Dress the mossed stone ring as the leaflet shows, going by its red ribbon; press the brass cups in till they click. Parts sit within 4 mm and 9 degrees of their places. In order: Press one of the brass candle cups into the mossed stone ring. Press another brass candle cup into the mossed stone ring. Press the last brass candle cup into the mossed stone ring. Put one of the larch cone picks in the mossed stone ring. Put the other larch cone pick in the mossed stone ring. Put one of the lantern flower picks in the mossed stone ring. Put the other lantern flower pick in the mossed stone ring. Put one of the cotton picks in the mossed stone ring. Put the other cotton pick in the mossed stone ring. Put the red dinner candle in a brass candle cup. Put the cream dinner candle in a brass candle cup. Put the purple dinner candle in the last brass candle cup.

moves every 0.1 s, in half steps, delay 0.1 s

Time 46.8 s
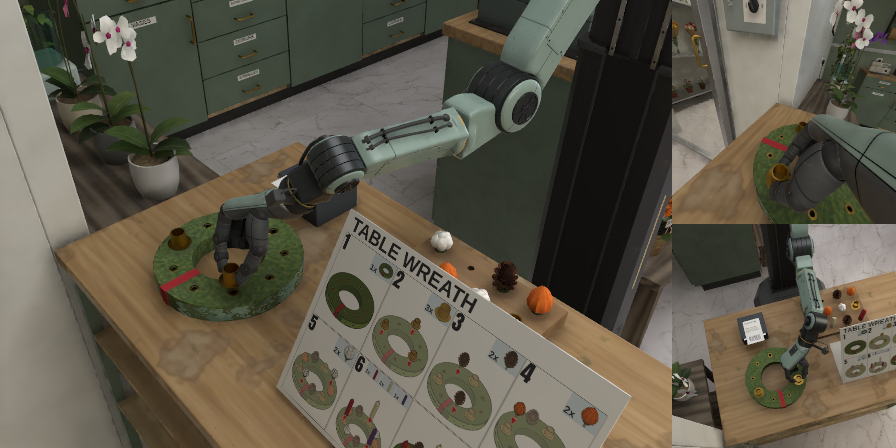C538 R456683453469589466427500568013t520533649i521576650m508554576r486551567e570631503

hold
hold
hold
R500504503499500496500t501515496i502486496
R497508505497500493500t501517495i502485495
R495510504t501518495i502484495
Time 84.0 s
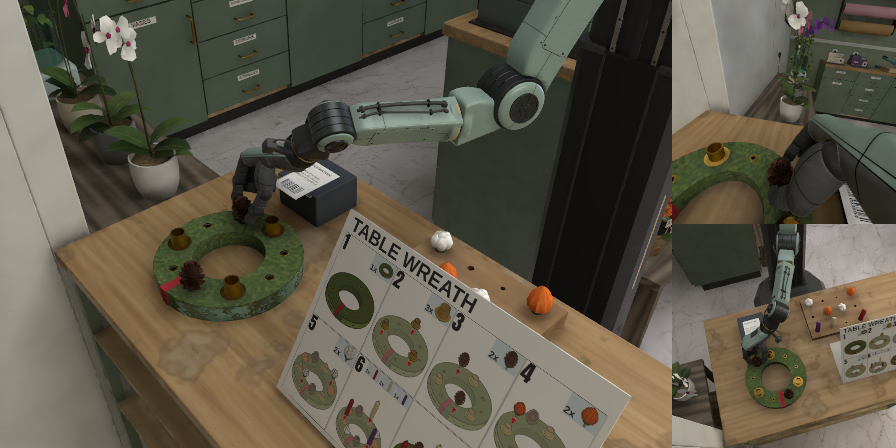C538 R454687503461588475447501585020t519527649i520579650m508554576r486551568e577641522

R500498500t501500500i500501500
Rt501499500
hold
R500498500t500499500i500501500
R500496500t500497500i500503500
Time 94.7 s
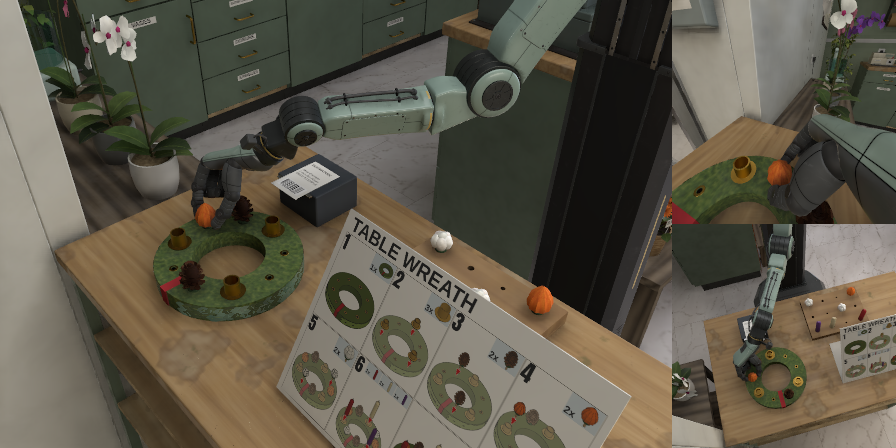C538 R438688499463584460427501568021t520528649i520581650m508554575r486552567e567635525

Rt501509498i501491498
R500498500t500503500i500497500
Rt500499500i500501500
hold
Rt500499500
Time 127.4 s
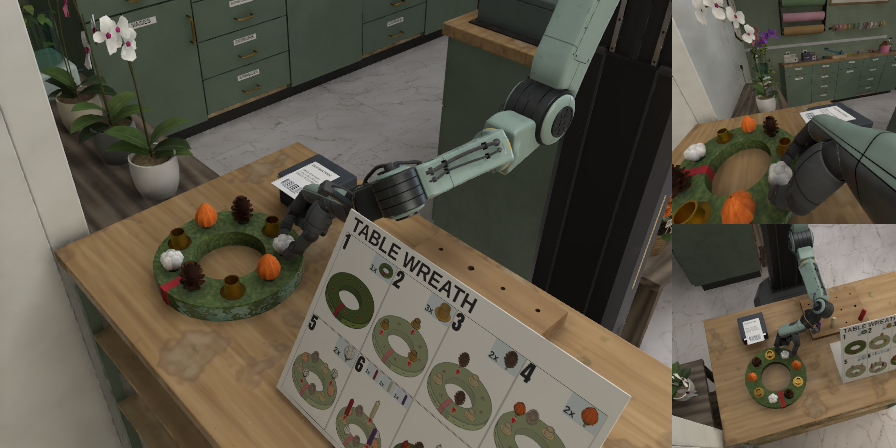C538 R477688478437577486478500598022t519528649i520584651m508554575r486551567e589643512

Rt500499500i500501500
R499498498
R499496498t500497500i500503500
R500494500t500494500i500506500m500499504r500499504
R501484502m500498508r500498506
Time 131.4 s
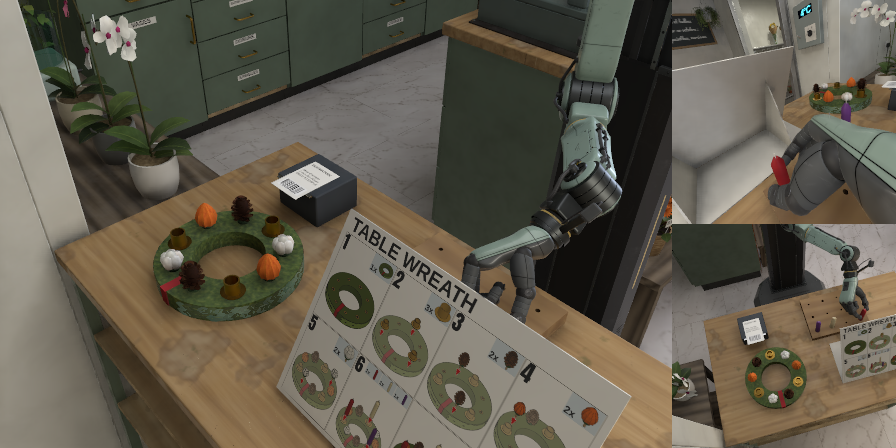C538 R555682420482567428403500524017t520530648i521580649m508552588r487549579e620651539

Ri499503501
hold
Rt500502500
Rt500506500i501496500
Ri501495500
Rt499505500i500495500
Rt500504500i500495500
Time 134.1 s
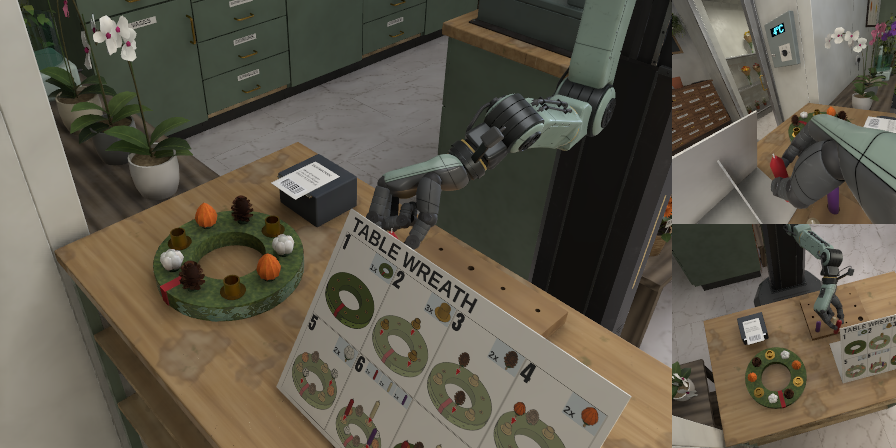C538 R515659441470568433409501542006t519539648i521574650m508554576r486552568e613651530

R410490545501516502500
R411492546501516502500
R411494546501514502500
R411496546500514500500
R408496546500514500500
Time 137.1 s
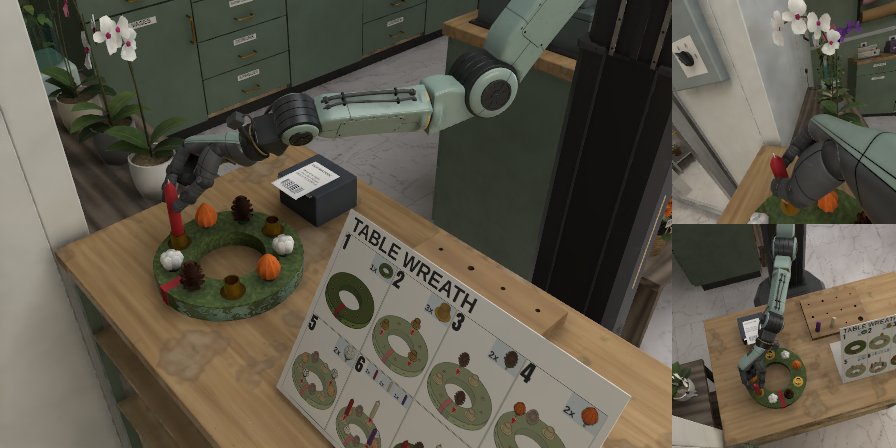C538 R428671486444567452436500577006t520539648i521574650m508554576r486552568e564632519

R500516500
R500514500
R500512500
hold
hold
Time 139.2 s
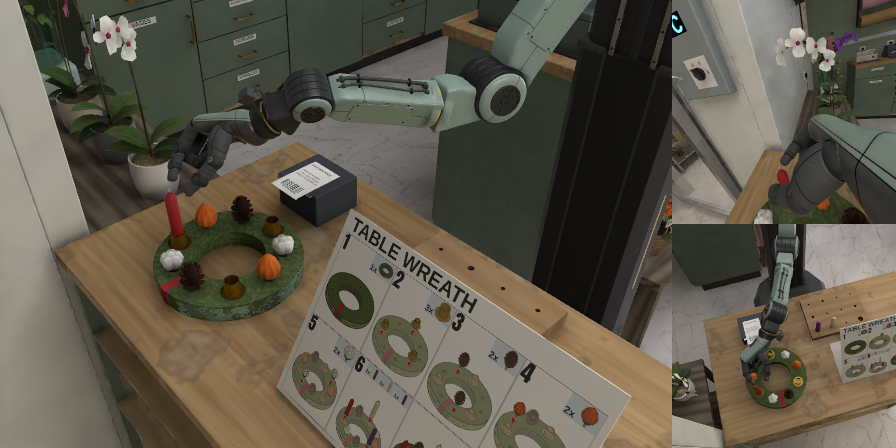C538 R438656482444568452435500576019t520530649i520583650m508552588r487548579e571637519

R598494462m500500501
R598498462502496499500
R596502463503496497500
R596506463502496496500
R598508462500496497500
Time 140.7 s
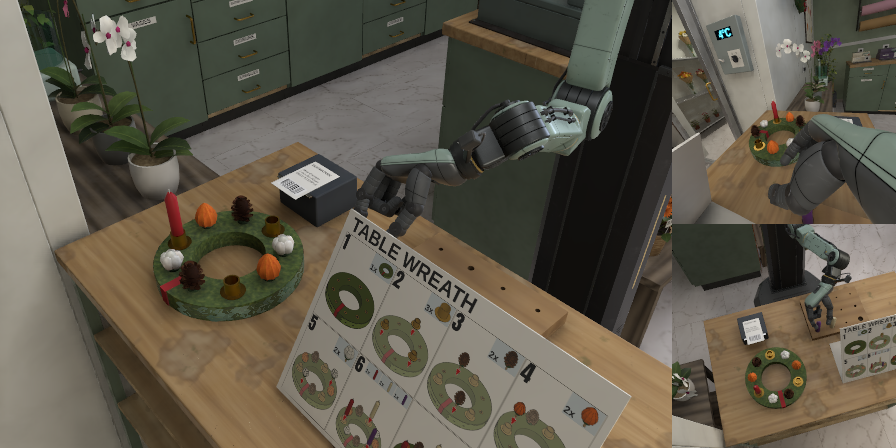C538 R519663451451573452429499571019t520530649i520583650m508552589r487548579e614651529

R573522472500496497500
R555526479
R539524484500498497500
R521516491
R505506496502498499500
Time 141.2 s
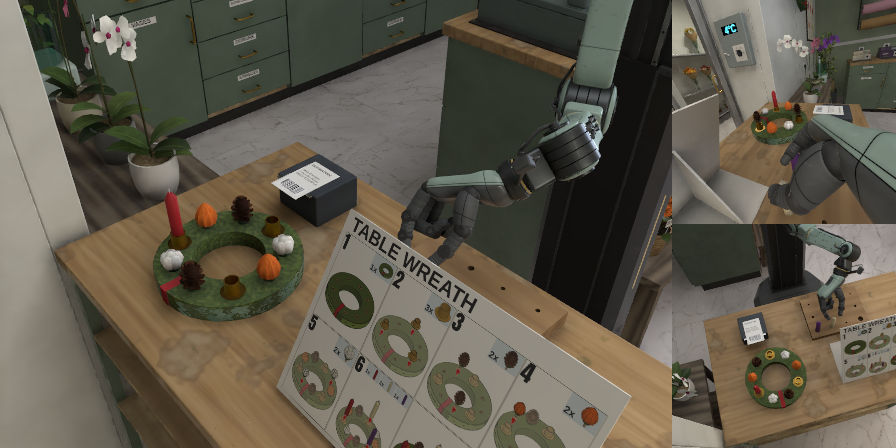C538 R532668446453573451428500570019t520530649i520583650m508552589r487548579e617651531

hold
R500500500
R500504500
R500520500
R500538500
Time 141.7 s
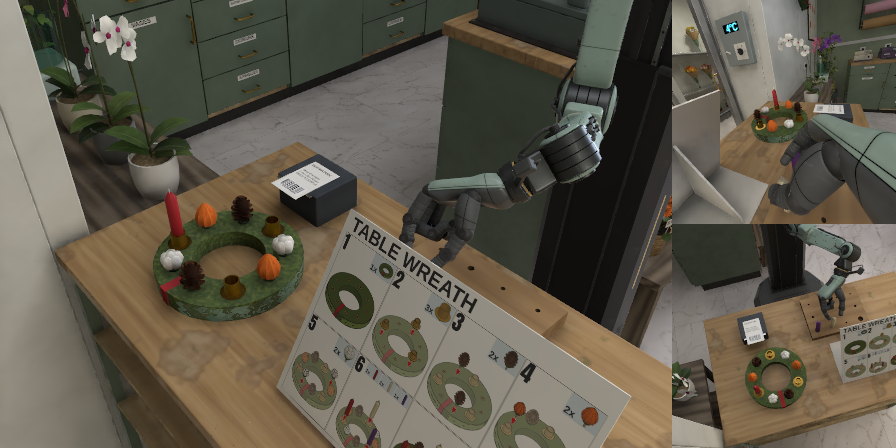C538 R532670446453574451428500569019t520530649i520583650m508552589r487548579e617651531

R501548502
R501550502
R500540500
R500528500
R500514500
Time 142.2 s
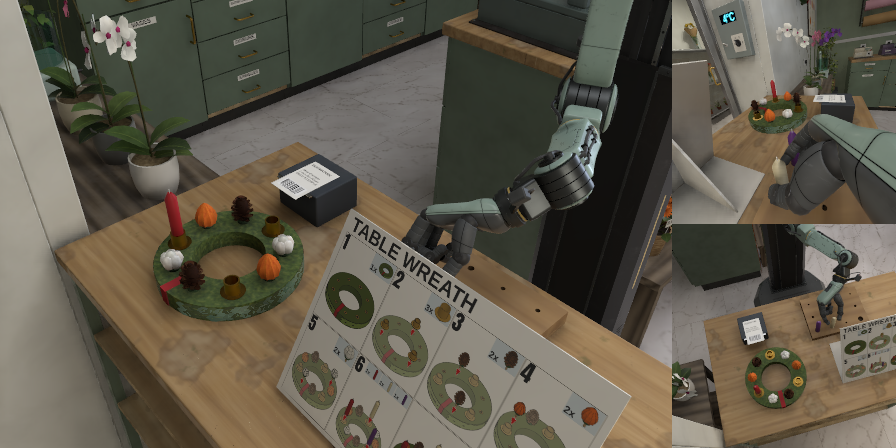C538 R532682446453574451428500569019t520530649i520583650m508552589r487548579e618651533

hold
R500500500
hold
Rt500501500i500498500
Rt500505500i500495500
Ri500495500
Rt500504500i501495500
Rt500504500i501495500
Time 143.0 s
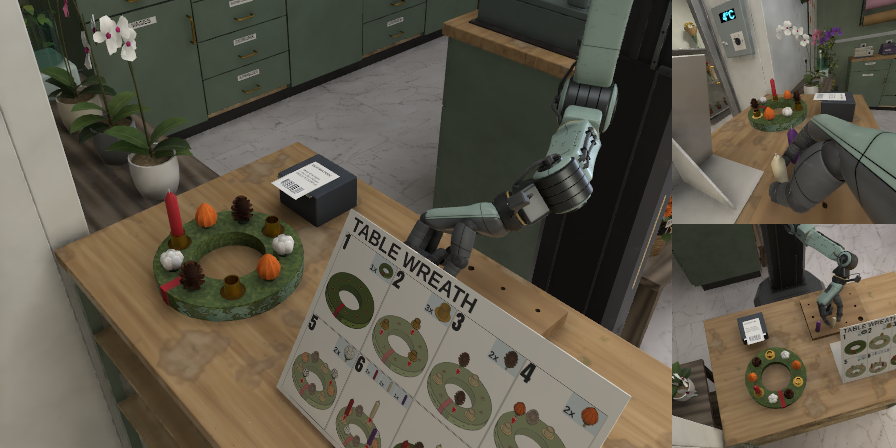C538 R532682446453574451428500569012t520534649i520578650m508552589r487548579e618651533

Ri500495500
Rt499504500i500495500
Rt499500500i500498500
Rt500504499i501495499m500500499r500500499
Rt501508497i501492497m500500496r500500496
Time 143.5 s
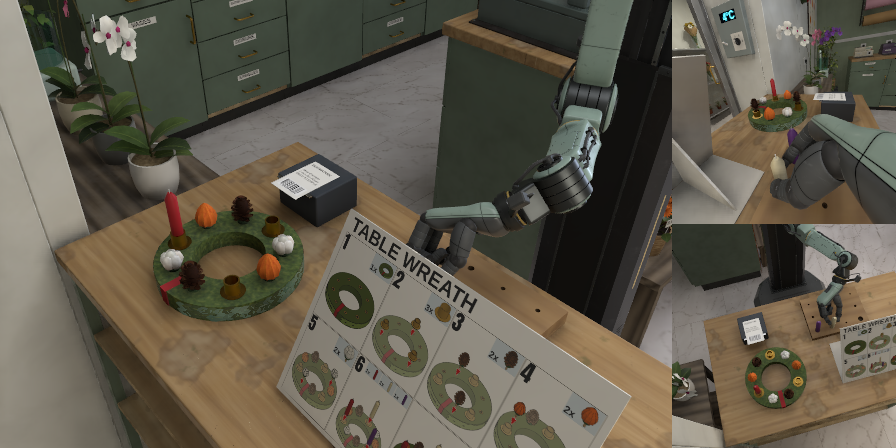C538 R532682446453574451428500569008t519536649i521574651m508552589r487548579e618651533

R500498500t501510497i501491497
R500484500m500500496r500500496
R500466500t501510497i502490497m500500496r500500497
R500448500t501510498m500500496r500500497
R498434501m500500496r500501497
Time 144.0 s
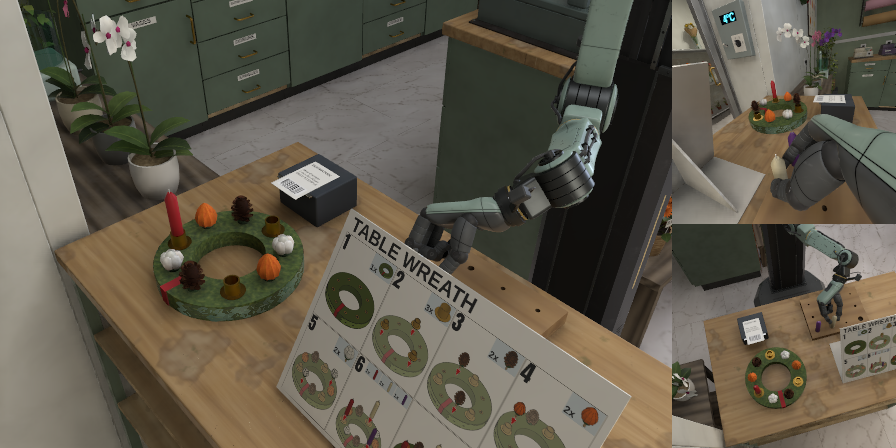C538 R532677446453574451428500569006t520538648i521573650m508552583r487548573e618651532

R491422508
R479412515m500500496r500501497
R463414527500502500500
R447422540m500501497r500501497
R435436550500504500500
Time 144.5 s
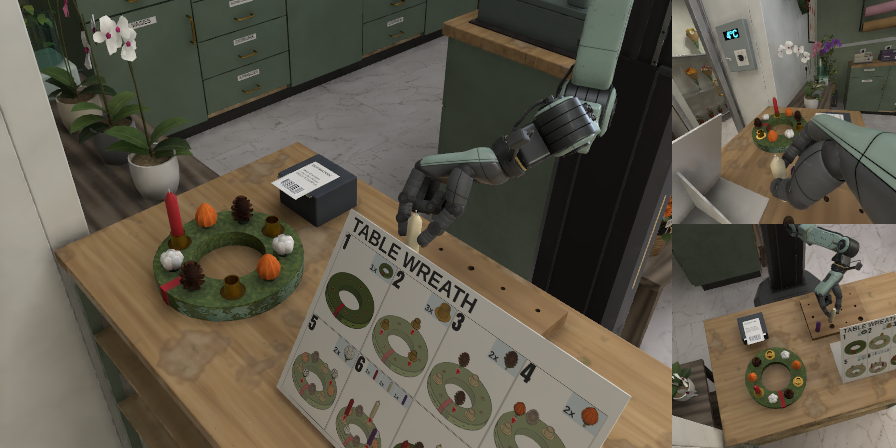C538 R526655451453574451428500569006t520538649i522573650m508553577r486550569e614650528

R429448555
R423460557500504503500m500501499r500501499
R419472563500506503500
R418484564
R418492564501504502500
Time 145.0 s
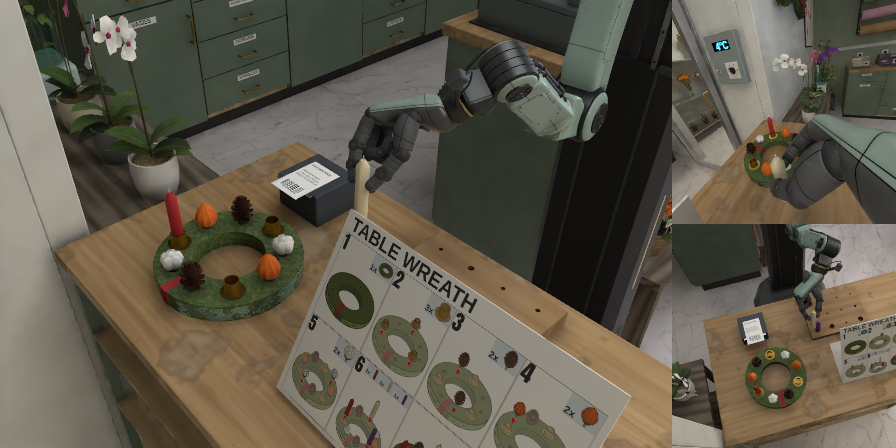C538 R505643467452574452430500571007t520538649i522573650m508554576r486551567e607650526

R418502564501506502500
R418512564
R418526561500504500500
R421536559500506500500
R430550554
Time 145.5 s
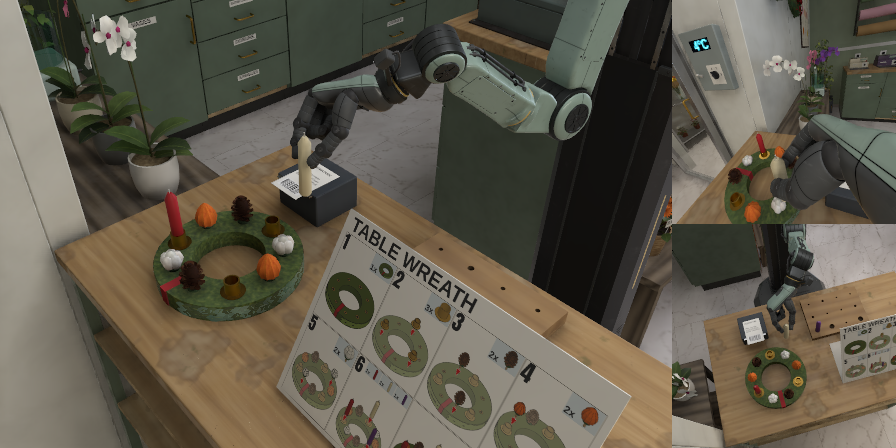C538 R482646484451574454432501573007t520538649i522573650m508554576r486551567e599648527

R443560547501504502500
R460564533
R475564520
R489554509
R498540501
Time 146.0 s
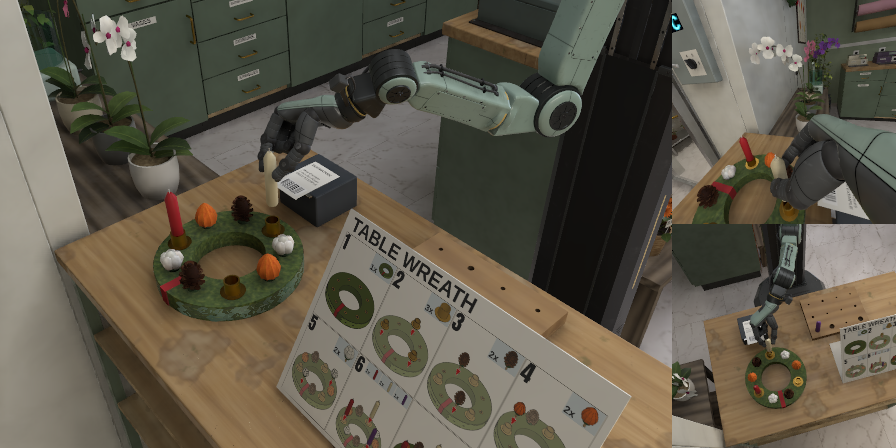C538 R470662495450574455433500575007t520538649i522573650m508554576r486551567e598648529

R502524499
hold
hold
Rt502511497i501491497
hold
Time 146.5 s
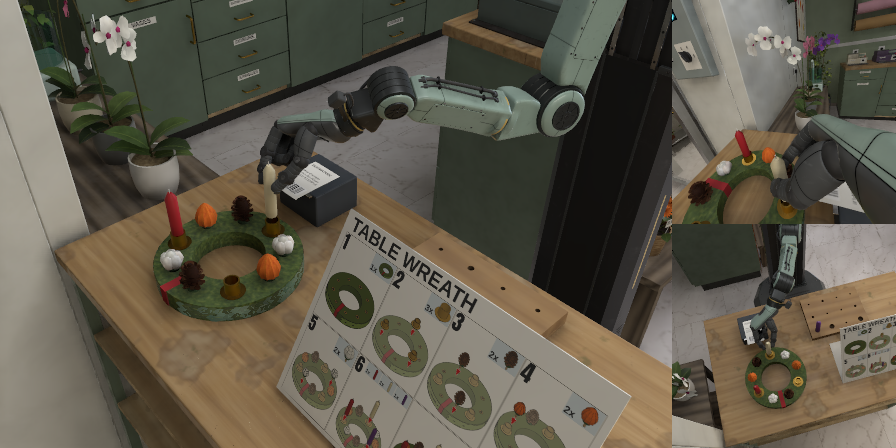C538 R470666494450574456434500575007t520538649i522573650m508554576r486551567e599649529

R498504501496502498500
R498510501495500497500
R498512501497500497500
R501512502
R500514500
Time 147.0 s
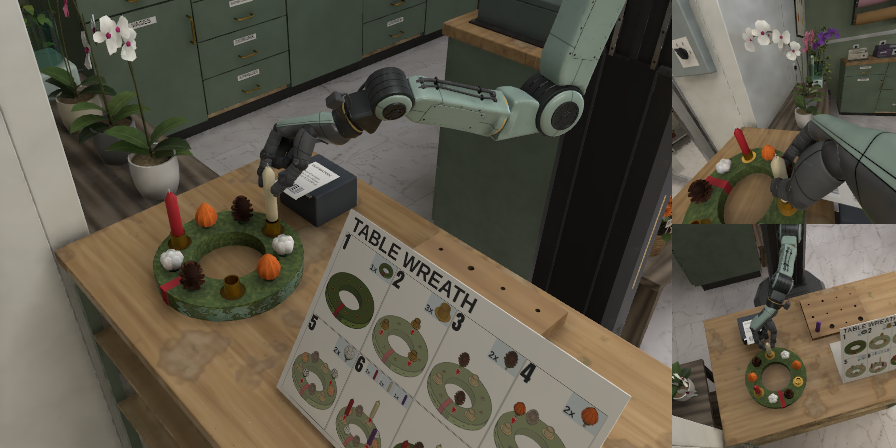C538 R470668495451574454434503575007t520538648i521573650m508554576r486551567e599649529

R500516500
R500518500
R500518500
R500516500
R501512502
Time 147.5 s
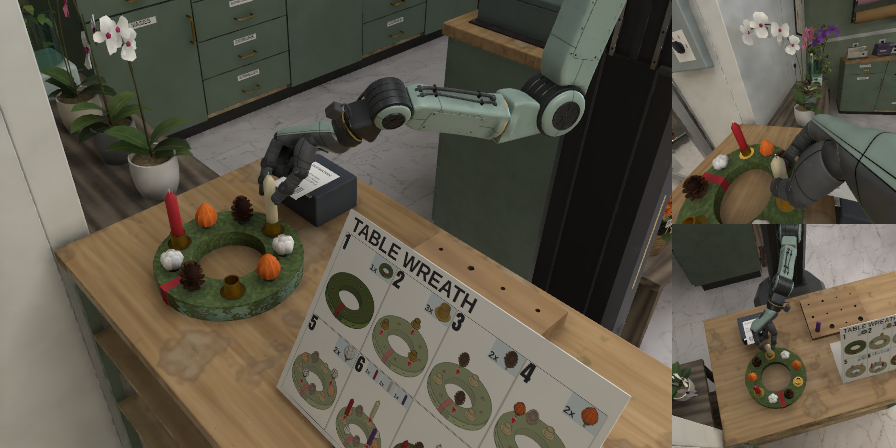C538 R470673495451574454434503575007t520538648i521573650m508554576r486551567e600649530

hold
hold
hold
Rt501505499i501495499
Rt499500500i500499500
R500498500t500499500i500501500
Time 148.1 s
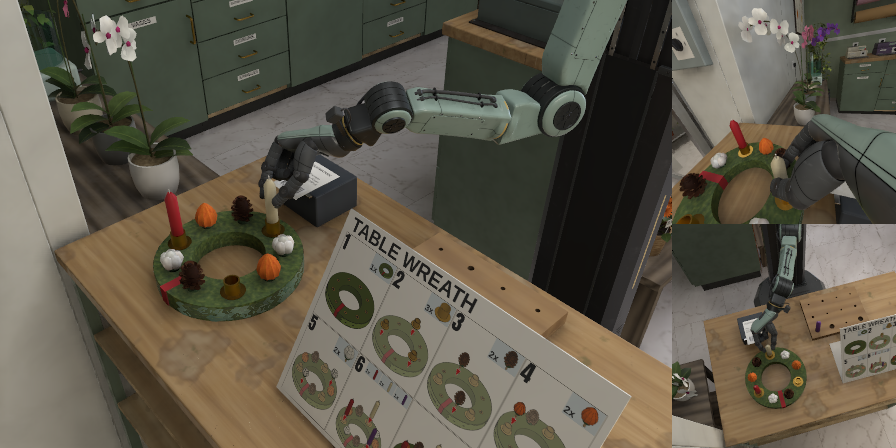C538 R470674495451574454434503575008t520537649i521574650m508554576r486551567e600649530

R500496500
R500494500t501499500i500501500
R500492500i500501500
R500484500t500495500i499505500m500500501r500500501
R502472499t500493500i499507500m500500502r500498506
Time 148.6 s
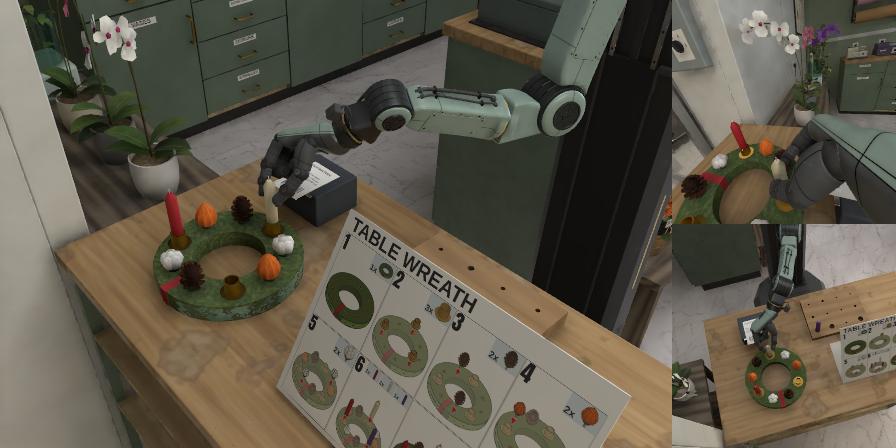C538 R470672495451574454434503575012t520534649i521577650m508554576r486551567e599649530

R500456500t499495500m500498508r500497508
R503444497m500500507r500497508
R523438484500496500500m500499505r500499506
R544442469500494500500m500500503r500500504
R566458454500492500500
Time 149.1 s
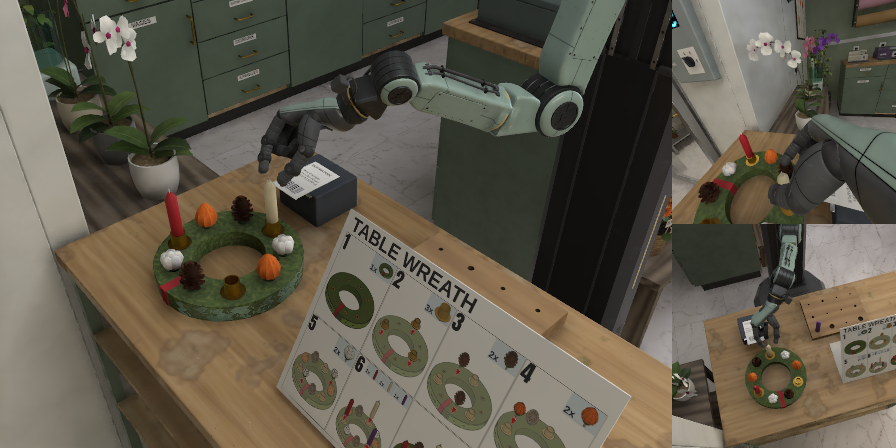C538 R475657491451574453433503574019t520529649i520583650m508553584r487548578e599649529

R580474443500490500500m499500503r500500501
R585488439501488502500r500500501
R587498439501488502500m500500503
R586506441500488500500i499500500m500500503
R586512441500488500500
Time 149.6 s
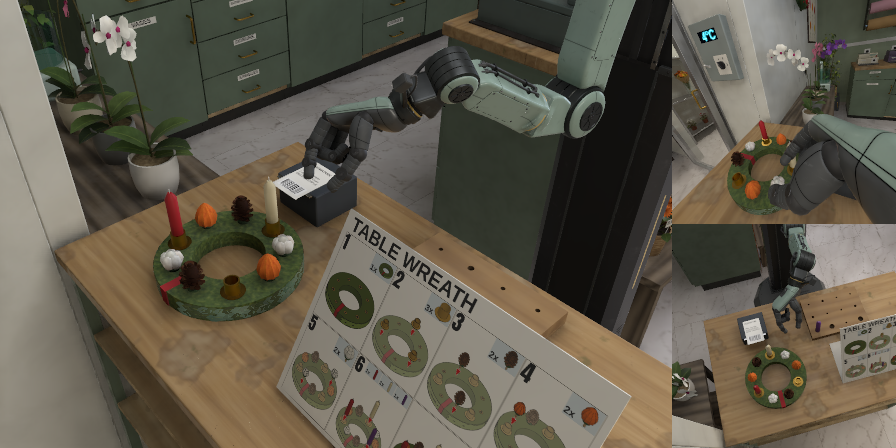C538 R498654475455574450426501567019t520529649i520583650m508552588r487548580e612651531

R584522442500488500500
R581532442500488500500
R571540451500490500500
R555546463500492500500
R534548475
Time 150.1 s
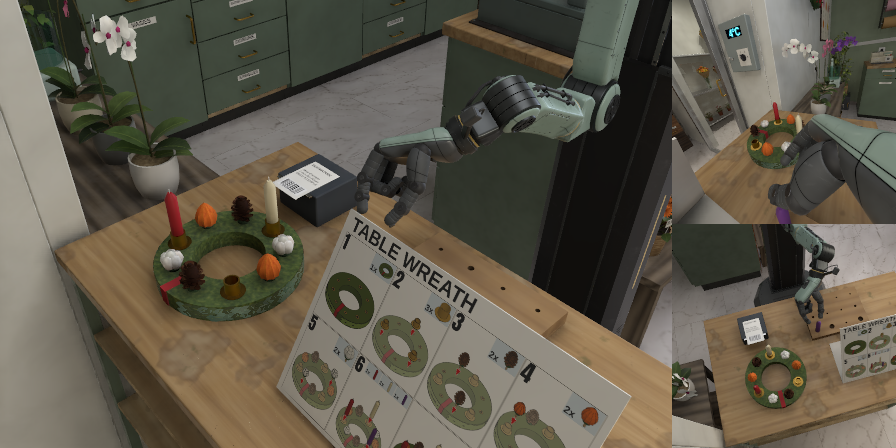C538 R518662461459574447421499561019t520529649i520583650m508552589r487548580e620651538

R518544488499496498500
R508526494
hold
hold
hold
R500520500
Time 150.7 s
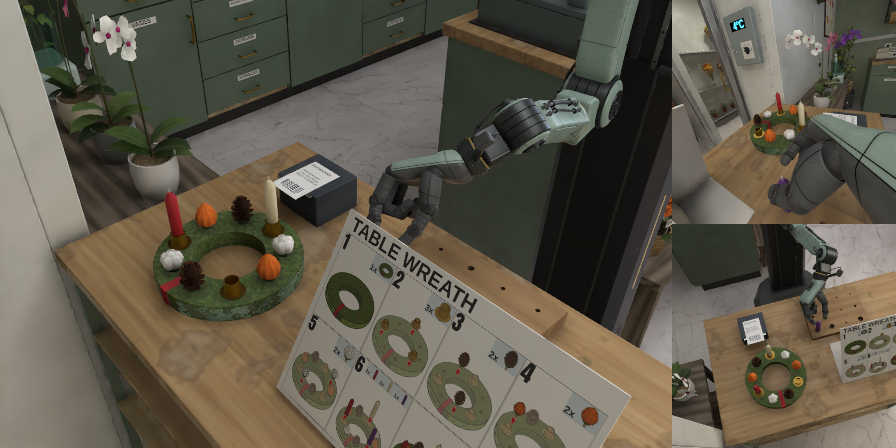C538 R521668459460574446420500559019t519529649i520583650m508552589r487548580e622651540

R500540500
R501550502
R501550502
R500540500
R500528500
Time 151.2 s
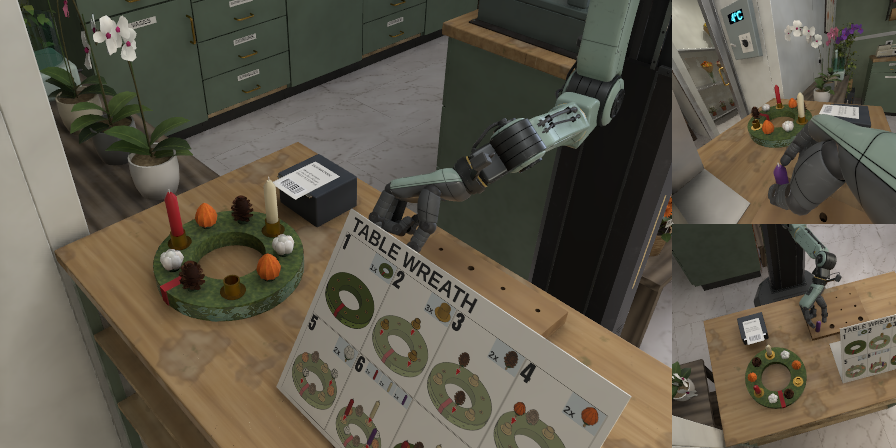C538 R521679459460574446420500559019t519529649i520583650m508552589r487548580e623651542

R500516500
hold
hold
hold
Rt500504500i501495500
Rt500505500i501493500
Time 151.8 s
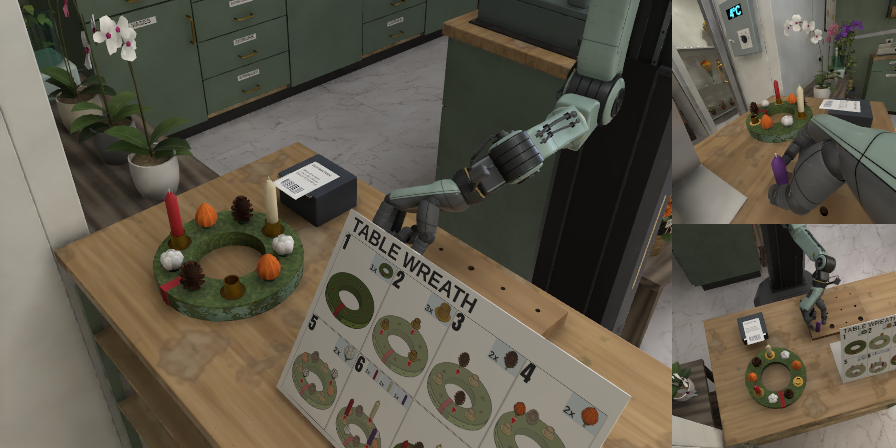C538 R521682459460574445420500559019t519529649i520583650m508552589r487548580e623651542

Rt500505500i501493500
Rt500504500i501494500
Rt500504500i501494500
Rt500504500i501494500
Rt500501499i500497499
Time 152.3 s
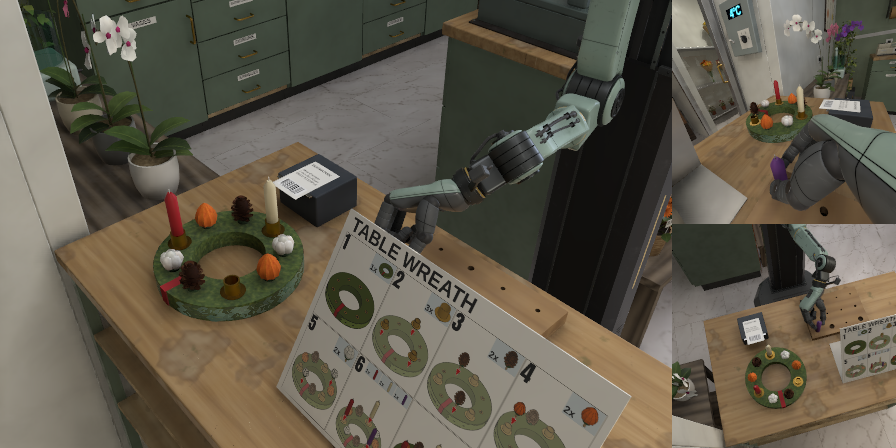C538 R521682459460574445420500559008t520536649i522574651m508552589r487548580e623651542

Rt500505498i500494497m500500498r500500498
Rt501510497i501491496m500500496r500500496
Rt501511497i501491497
R500490500m500500496r500500496
R500476500m500500496r500500497
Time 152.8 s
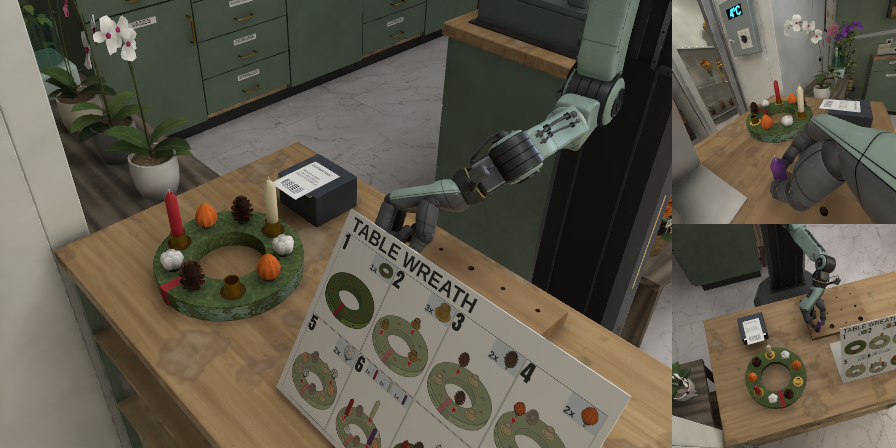C538 R521682459460574446420500559007t519536648i521572650m508553586r487548576e623651542

R496460498m500500496r500500497
R489448499m500500496r500501497
R468444498
R439446495t501509498m500500496r500501497
R418456491500502500500
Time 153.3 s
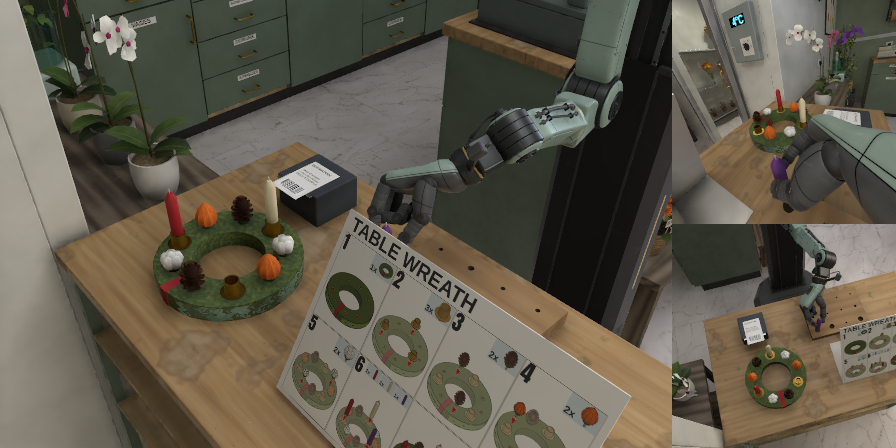C538 R516670459460574445419500559007t519537648i521572650m508553580r486549571e618651536

R406466492m500501497r500501498
R400474491
R400480491r500502498
R400486491501502502500
R398490492
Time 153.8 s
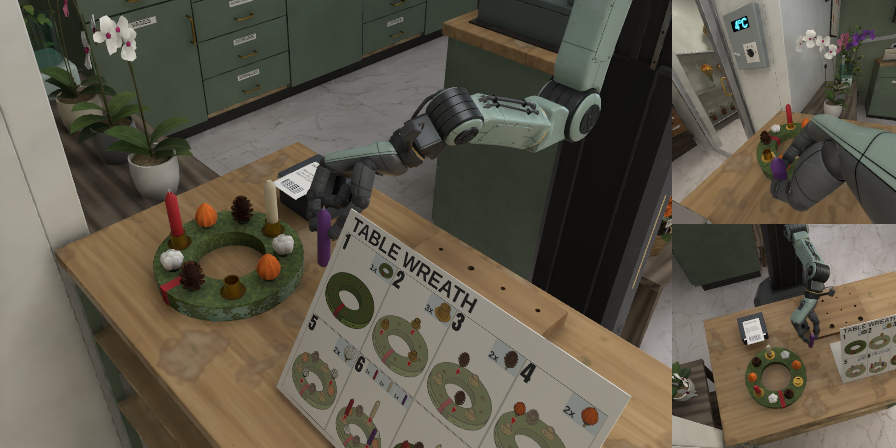C538 R489662456460574446420500560007t519537648i521572650m508554576r486551568e600648522

R398496492
R401502492500502500500
R411508492
R428512494
R448518496
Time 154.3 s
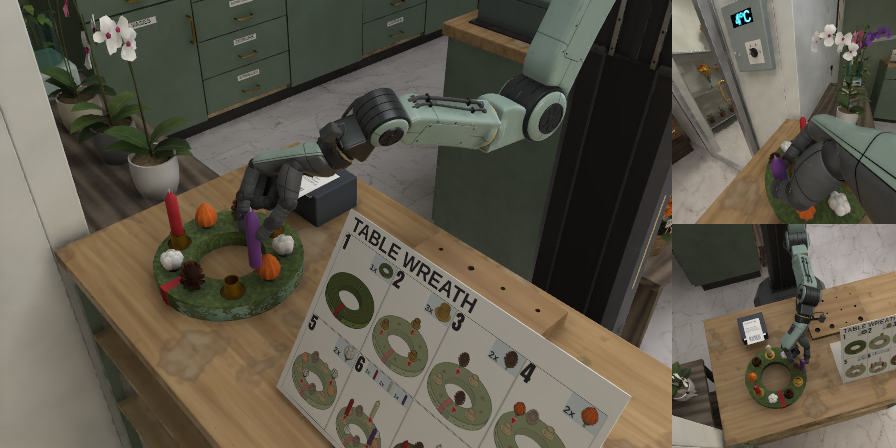C538 R462662454460574446420501560007t519537648i521572650m508554576r486552567e581640513

R469524497
R489522499
R497512500498502501500
hold
hold
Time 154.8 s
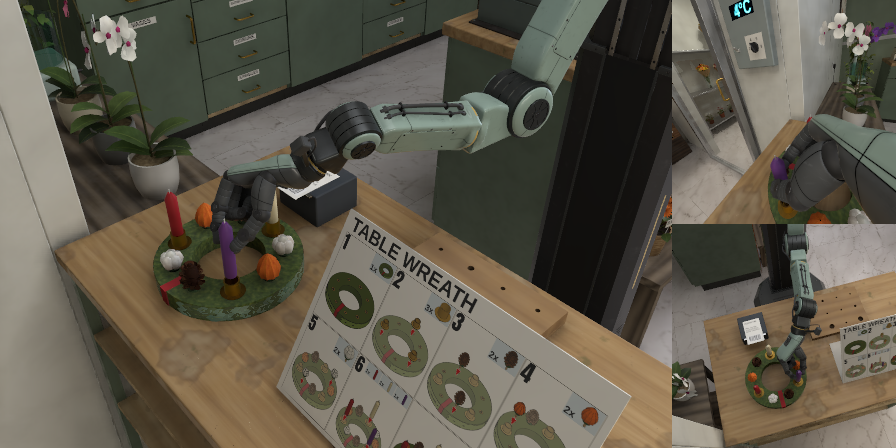C538 R456666454459574446421501561007t519537648i521572650m508554576r486552567e578639512

hold
R498504501497500497500
R497508503495500494500
R498510501
R500512500
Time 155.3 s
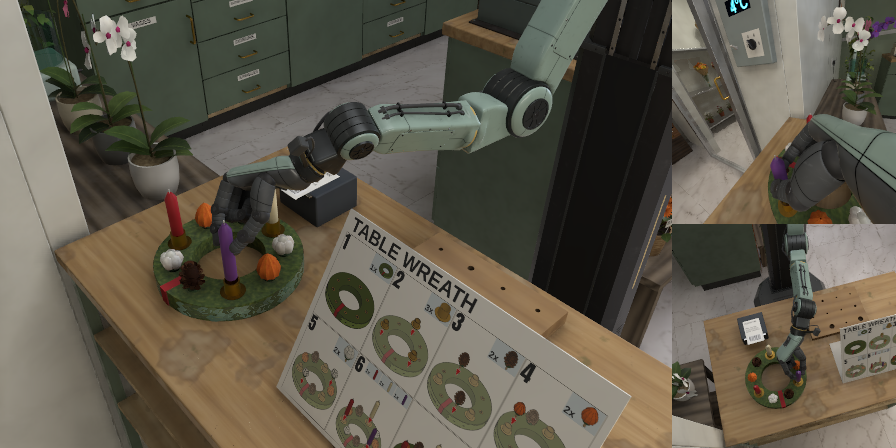C538 R455667454461573445421504561007t519537648i521572650m508554576r486552567e578639513

R502516499
R500518500
R500518500
R501518502
R501516502
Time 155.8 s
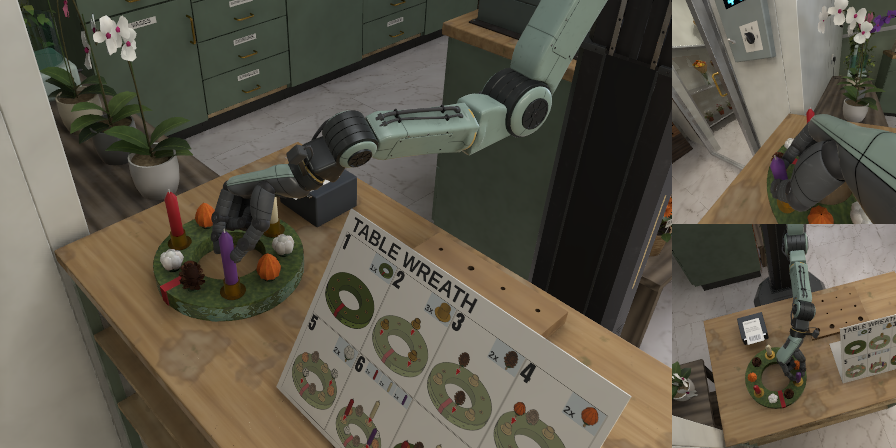C538 R455672454461573445421504561007t519537648i521572650m508554576r486552567e578639513

R500512500
hold
hold
hold
Rt501505499i501495499
R500498500t499500500i500499500
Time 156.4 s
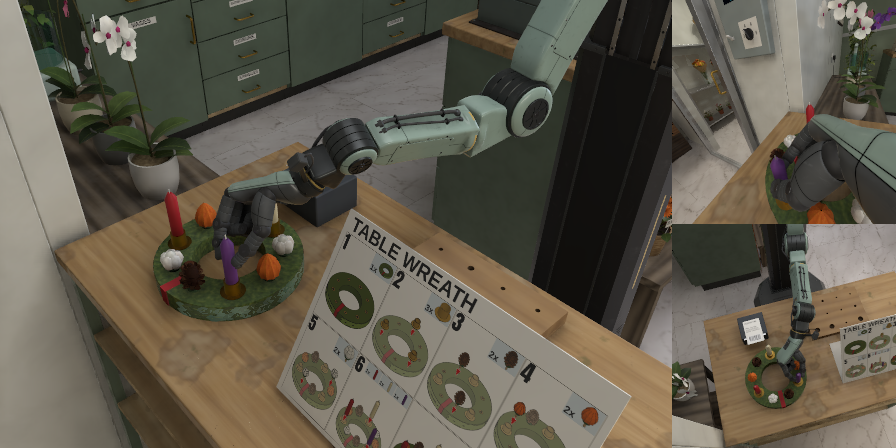C538 R455674454461573445421504561007t519537648i521572650m508554576r486552567e578639513

R500496500t500499500i500501500
hold
R500496500t501499500i500501500
R500492500i500501500
R500484500t500495500i499505500m500500501r500500501
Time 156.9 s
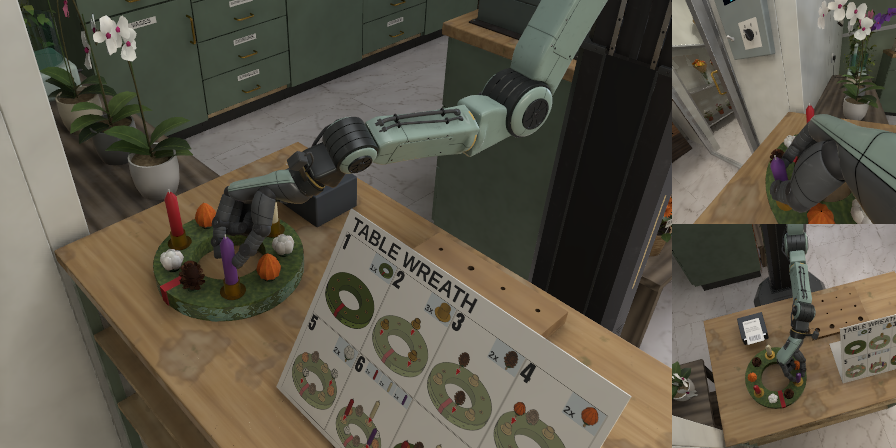C538 R455673454461573445421504561010t519535648i521574650m508554576r486552567e578639513

R501472502t500492500i499510500m500501504r500498506
R504456502t500489500i499512500m500499508r500497508
R508444504t500489500i499512500m500499505r500497508
R519430508t500489500i499511500m500499507r500499506
R531422516t500489500i499511500m500499506r500500504
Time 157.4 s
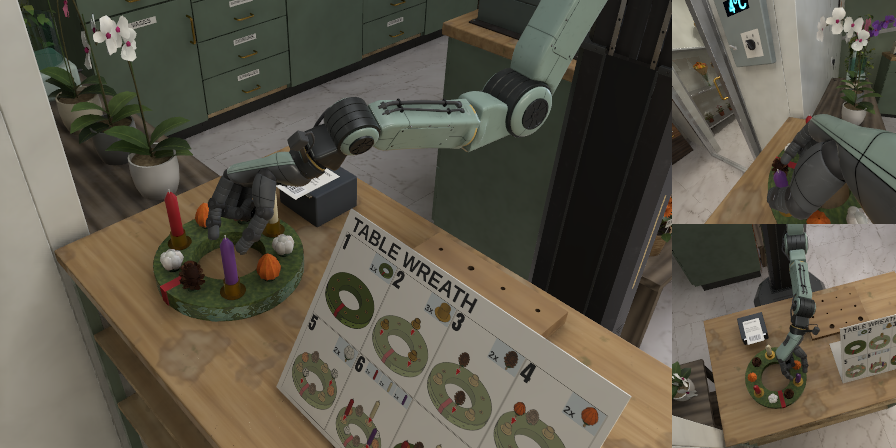C538 R457662455461573445421504561031t519521648i520590650m508553583r487548576e579639513

R549424525t500491500i500509500
R565434532t500495500m500500502r500500501
R570454536
R566472534
R554488528
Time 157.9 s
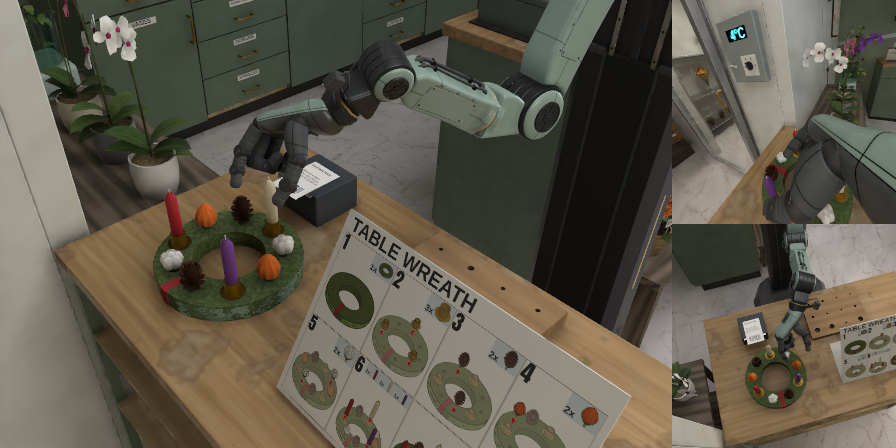C538 R473644463460573445421504561046t519511648i519600650m508552589r487548579e588644518

R540500521
R523504512
hold
hold
hold
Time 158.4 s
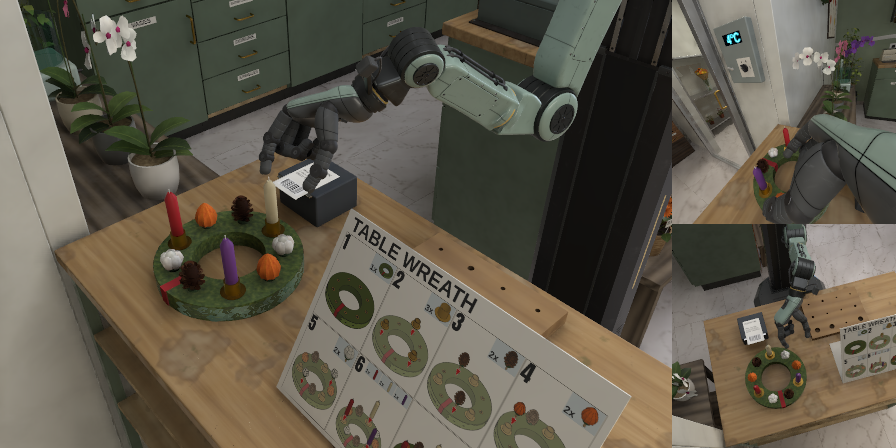C538 R480644466461573445421504561046t519511648i519600650m508552589r487548579e593646521

hold
hold
hold
hold
hold
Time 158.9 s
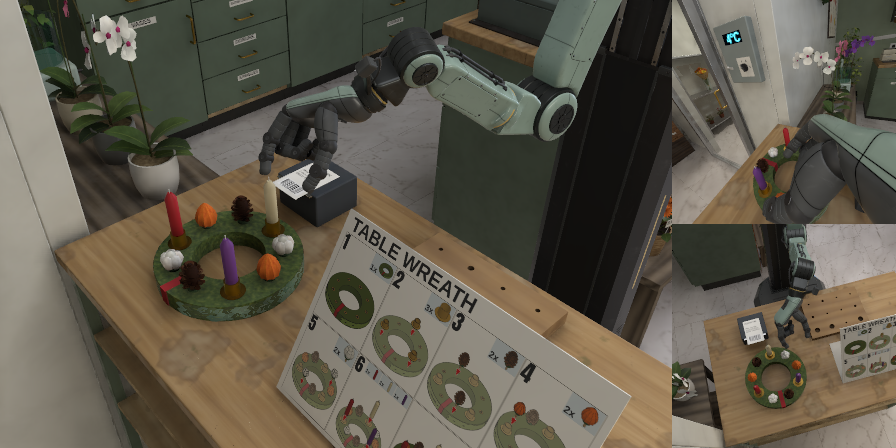C538 R480644466461573445421504561046t519511648i519600650m508552589r487548579e593646521

hold
hold
hold
